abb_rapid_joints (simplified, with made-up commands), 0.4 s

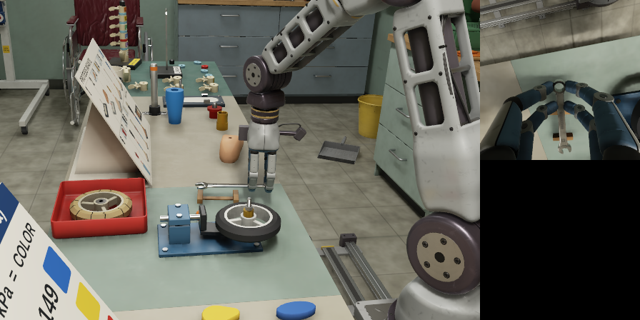R joints 60 16 116 0 48 -141, 551 -401 41, 0 0 -100, 17 99 0, 13, tips 18 -15 146, 18 14 146, -18 12 146, -18 -11 146. Torso joints 219. Camera 805 630 551, -18 -90 -39, -98 18 4
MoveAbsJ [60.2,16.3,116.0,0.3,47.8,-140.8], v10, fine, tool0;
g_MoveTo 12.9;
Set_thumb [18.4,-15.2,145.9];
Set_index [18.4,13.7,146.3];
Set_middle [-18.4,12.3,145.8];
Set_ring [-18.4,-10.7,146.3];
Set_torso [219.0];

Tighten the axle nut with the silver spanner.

MoveAbsJ [58.8,10.1,112.8,0.2,57.0,-134.9], v200, fine, tool0;
g_MoveTo 0.0;
Set_thumb [18.4,0.2,139.1];
Set_index [18.4,-11.0,134.5];
Set_middle [-18.4,-10.4,134.9];
Set_ring [-18.4,12.7,134.5];
